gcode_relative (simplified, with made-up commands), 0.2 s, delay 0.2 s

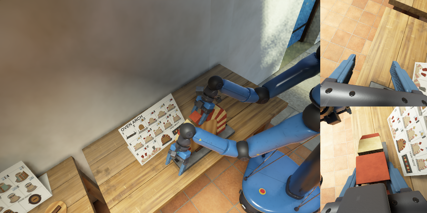R 564 270 313, 23 54 -81, 92 -40 0, 59. L 562 547 236, 12 55 -83, 98 -21 0, 78. Base. Camera 265 864 1194, 45 -50 -74, -84 -52 -16

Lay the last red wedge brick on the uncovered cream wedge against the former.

T1 G91 G1 X0.7 Y2.9 Z-2.6 A0.0 B0.0 C0.0 S42.3
